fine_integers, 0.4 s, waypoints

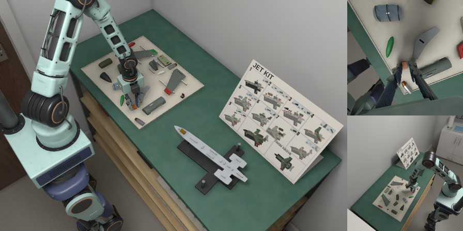R 387 89 30, 0 0 -100, 99 -14 0, 23. Base. Camera -69 -756 1203, 38 47 -80, 78 -63 0
38743,8863,3013,-23728,-20589,-41,2300,0,0,0

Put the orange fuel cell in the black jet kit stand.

38752,8873,3015,-23722,-20664,-52,1100,-10,-7,0
